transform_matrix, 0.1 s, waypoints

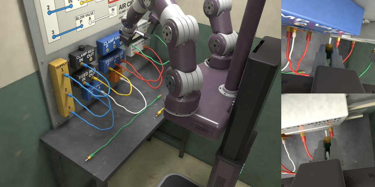R 533 -326 1128, 42 1 -91, 1 -100 -1, 13. L 532 -110 1131, 41 -45 -79, 1 -86 50, 13. Base. Camera -219 857 1693, 45 -67 -59, -81 -58 3
right matrix: 0.909 0.010 0.418 0.533 0.005 -1.000 0.013 -0.326 0.418 -0.009 -0.908 1.128; gripper: 0.013
left matrix: 0.910 0.013 0.415 0.532 0.219 -0.864 -0.453 -0.110 0.352 0.503 -0.789 1.131; gripper: 0.013
base: 0.000 0.000 0.000

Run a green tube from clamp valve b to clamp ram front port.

right matrix: 0.903 0.005 0.429 0.542 0.001 -1.000 0.009 -0.333 0.429 -0.007 -0.903 1.130; gripper: 0.000
left matrix: 0.909 0.018 0.416 0.541 0.224 -0.863 -0.453 -0.103 0.351 0.505 -0.789 1.127; gripper: 0.000
base: 0.001 0.000 -0.001
